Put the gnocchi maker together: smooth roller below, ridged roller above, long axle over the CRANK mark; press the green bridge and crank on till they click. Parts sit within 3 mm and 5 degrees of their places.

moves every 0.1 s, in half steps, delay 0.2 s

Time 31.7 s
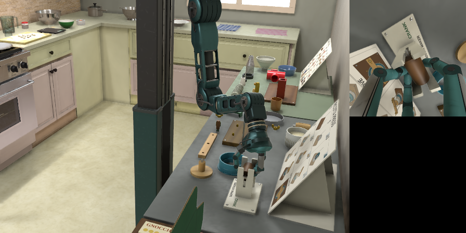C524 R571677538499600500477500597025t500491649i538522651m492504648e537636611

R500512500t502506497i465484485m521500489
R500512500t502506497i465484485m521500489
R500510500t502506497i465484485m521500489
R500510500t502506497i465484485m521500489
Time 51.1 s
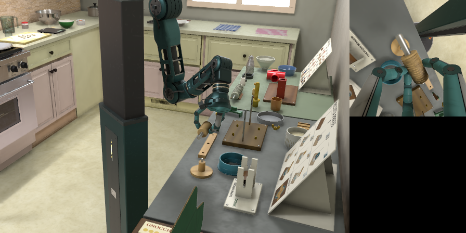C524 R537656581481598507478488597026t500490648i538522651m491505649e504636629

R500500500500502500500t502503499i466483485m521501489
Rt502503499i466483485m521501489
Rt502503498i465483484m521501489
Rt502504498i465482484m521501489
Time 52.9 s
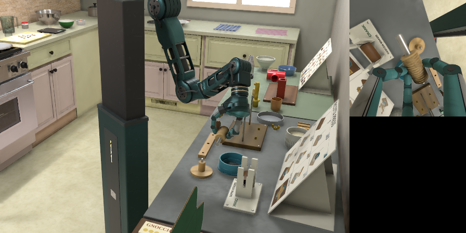C524 R554653561480598508477488597026t500491648i538522651m491505648e520628612

R558488424t502504498i465483484m521501489
R558494429t502504498i465483484m521501489
R548506440t502504498i465483485m521501489
R533516457497502499500t502504498i465483485m521501489
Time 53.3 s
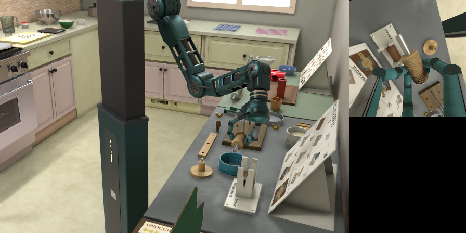C524 R568651543480598508477487597026t500490648i538522651m491505648e531617600

R517522479t502504498i465483485m521501489
R505520496t502504498i465483484m521501489
R499512503t502504498i465483484m521501489
R499502503500500500500t502504498i465483485m521501489
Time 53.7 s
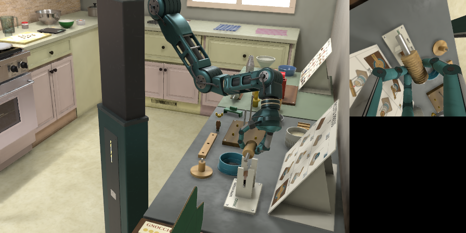C524 R572656538481598507478488597026t500490648i538522651m491505648e534612597

Rt502504498i466483485m521501489
Rt502504498i465483485m521501489
R498500501t502504498i465483484m521501489
Rt502504498i465483484m521501489
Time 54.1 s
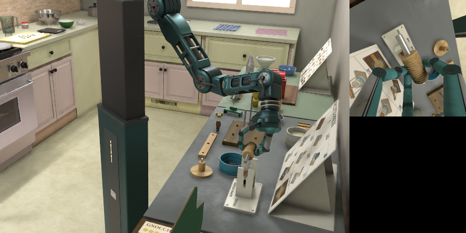C524 R572656538481598508478488597026t500490648i538522651m491505648e534613597

Rt502504498i465483485m521501489
Rt502504498i466483485m521501489
R500502500t502504498i465483485m521501489
R500516500498498501500t502504498i465483484m521501489
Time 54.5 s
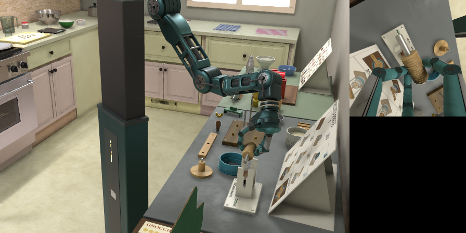C524 R571656538481598508478488597026t500490648i538522651m491505648e533613597

R500528500t502504498i465483484m521501489
R498534501t502504498i465483485m521501489
R498530501498500501500t502504498i465483485m521501489
R498524501t502504498i465483485m521501489
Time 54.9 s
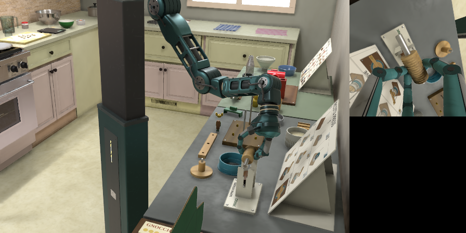C524 R571662538480598507477489597026t500490648i538522651m491505648e533614598

R501516502t502504498i465483485m521501489
Rt502504498i465483485m521501489
R500500500t502504498i465483485m521501489
Rt502504498i465483485m521501489
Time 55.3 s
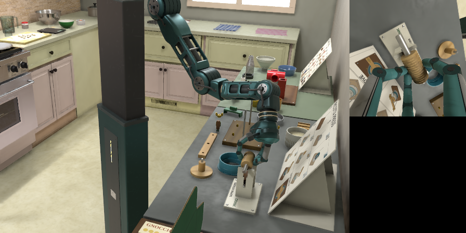C524 R571666538480598506477489597026t500490648i538522651m491505648e532615599

Rt502504498i465483485m521501489
Rt502504498i465483485m521501489
Rt502504498i465483485m521501489
Rt502504498i465483485m521501489
Rt502504498i465483485m521501489
R500500500t502504498i465483485m521501489
Rt502504498i465483485m521501489
R502504499t502504498i465483485m521501489
R500508500t502504498i465483485m521501489
R501508502t502504498i465483485m521501489
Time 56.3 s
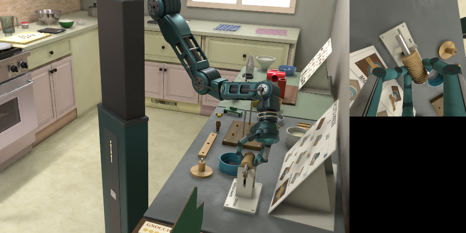C524 R571666538480598506478489597026t500490648i538522651m491505648e532614598

R501508502t502504498i465483485m521501489
R500510500t502504498i465483485m521501489
R498510501t502504498i465483485m521501489
R498510501t502504498i465483485m521501489
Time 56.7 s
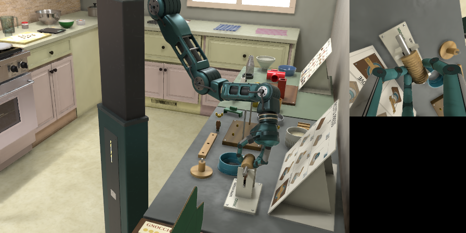C524 R572668538480598506477489597026t500490648i538522651m491505648e532615599

R500510500t502504498i465483485m521501489
R500510500t502504498i465483485m521501489
R500510500t502504498i465483485m521501489
R500510500t502504498i465483485m521501489
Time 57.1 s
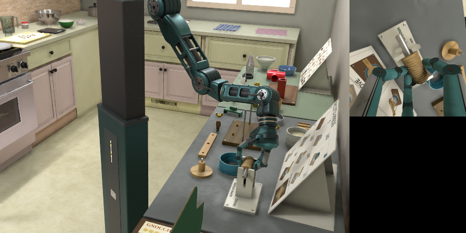C524 R571671538480598506477489597026t500490648i538522651m491505648e532615599

R500508500t502504498i465483485m521501489
R498508501t502504498i465483485m521501489
R499510503t502504498i465483485m521501489
R501510502t502504498i465483485m521501489
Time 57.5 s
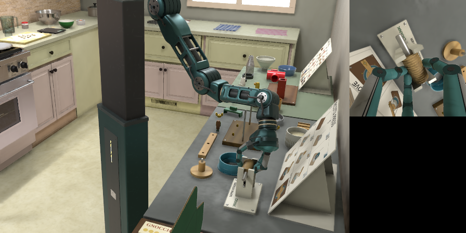C524 R571674538480598506477489597026t500490648i538522651m491505648e532615599

R500508500t502504498i465483485m521501489
Rt502503498i465483485m521501489
Rt502503498i465483485m521501489
Rt502503498i465483485m521501489
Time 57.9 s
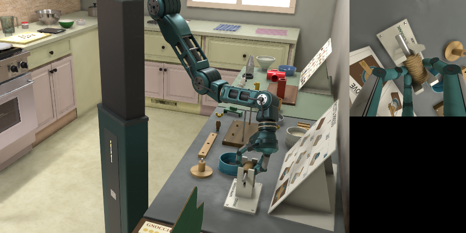C524 R572675538480598506477490597026t500491648i538522651m491505648e533615599

Rt502503499i465483485m521501490
Rt501502499i480490494m511499495
Rt500501500i498499500m501500500
R500504500t500499500i501500500m499500500
Rt500498500m499501500
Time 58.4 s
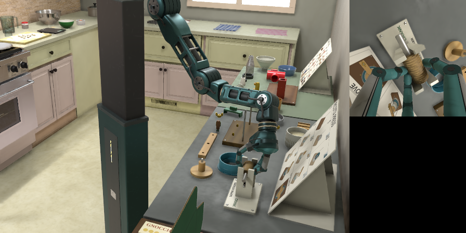C524 R572675538480598506477490597027t500491648i540523651m491505649e533614598

R498502501t500497500i501500500m498501500
R498500501t500497500m497502500
R499490498t500485502i506503500m486508502
R503474497t500475504i512507501m473516503
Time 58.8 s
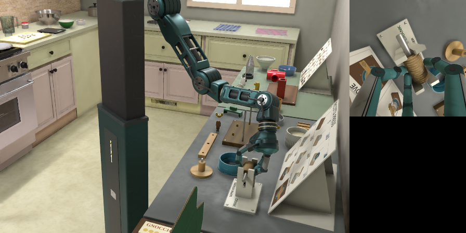C524 R572675538480598506478489597031t500488648i541524651m490506648e533614598

R508454494t500472504i515509501m469518503
R513438494t500475503i515509501m476514502
R512444497t500478501i515508500m483510501
R506470499i509505500
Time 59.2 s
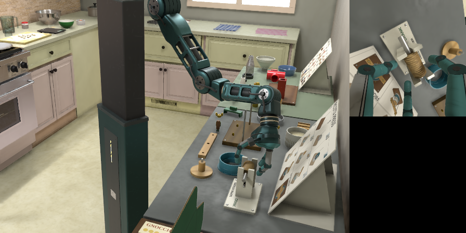C524 R573666537480598506477490597086t500457652i556532653m460523652e534613597

Ri503502500
Ri498499500
Ri497498500
Ri496498500
Ri496498500
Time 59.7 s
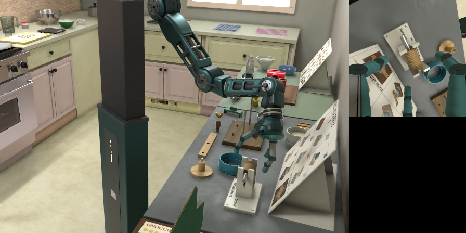C524 R574662537480598506477489597107t500443653i562536653m451528652e535612597

Ri496498500
Ri496498500
Ri496498500
Ri496498500
Ri496498500
Ri496497500
Ri495497500
R501498513500496500500t500502500i497498500m504497500
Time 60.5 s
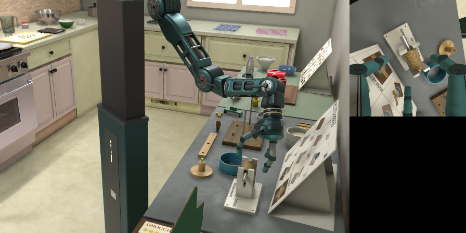C524 R574662537480598506477489597101t500443653i554531652m451528652e535612597

R507492536502492499500t500508500i493496500m509495500
R511484565504486498500t500509500i490494500m510494500
R512478591504482498500t500509500i490494500m510494500
R510478603505480498500t500511500i490494500m510494500
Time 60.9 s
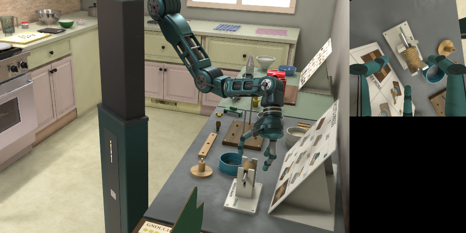C524 R575661542480598506473489596089t500448653i548528652m456525652e534615601

R512478606505478498500t500511500i490494500m510494500
R514480605505478498500t500512500i490494500m511494500
R514480605505478498500t500512500i490494500m511494500
R513482604507478497500t500511500i489494500m505497500
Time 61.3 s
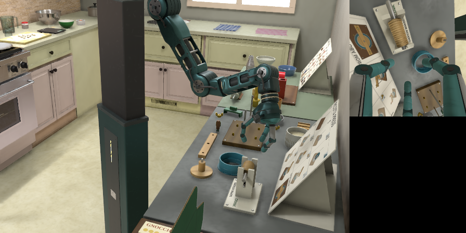C524 R578655567482598505456487589058t500463653i534520653m470518653e531623613

R514482605507480497500t500505500i491495500m505497500
R512482606505480498500t500504500i495497500
R512484606505478498500t500503499i498499499m503498499
R512484606505478498500t500507498i494496497m508496497
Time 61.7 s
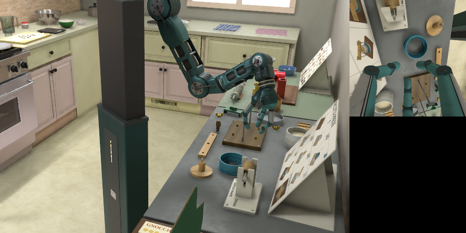C524 R581651590483598506442485580038t500473653i524514653m477513653e529627623

R512486606507480497500t500501500i499499500m501500500
R512486606507480497500t500498501
R510488607505478498500t500497501
R510490607505478498500
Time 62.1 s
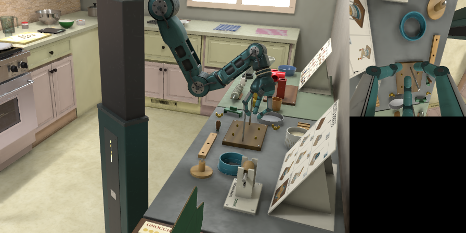C524 R584648611485599507431484571030t500477652i521512651m480511651e529629632

R512494606507478495500m499501500
R512496606507478495500
R510498607505478496500
R512500606505478496500
